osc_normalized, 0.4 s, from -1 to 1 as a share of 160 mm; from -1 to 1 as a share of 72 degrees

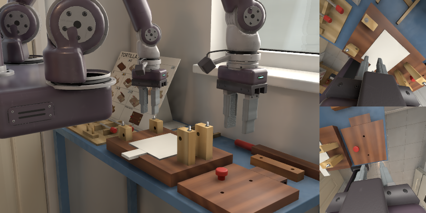R 352 -327 189, -1 1 -100, 1 -100 -1, 40. L 381 52 142, -1 -1 -100, 48 -88 0, 26. Base. Camera -213 -820 409, 57 79 -24, 81 -59 -1

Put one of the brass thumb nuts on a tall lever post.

[0.000, 0.000, 0.000, 0.000, 0.000, 0.000, 0.16, 0.060, 0.700, -0.089, -0.004, -0.001, 0.214, 0.38, 0.000, 0.000, 0.000]
